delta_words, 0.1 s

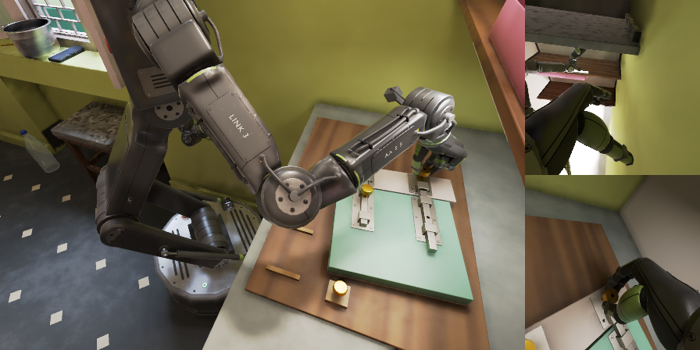R 366 470 466, -2 100 0, 94 2 34, 18, tips 15 30 124, 23 63 125, 5 65 125, -10 40 58, -21 40 53. L -131 547 919, 46 -73 50, -76 -3 65, 96, tips 15 12 123, 21 -106 124, 4 -106 125, -13 -107 122, -28 -104 102. Base. Camera 1344, -2 72 70, 100 3 0

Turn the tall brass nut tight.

R right 1 up 1 cw 25 close 15t502512497i499495498m501494498r500501499l500501499 L right 0 B500500500
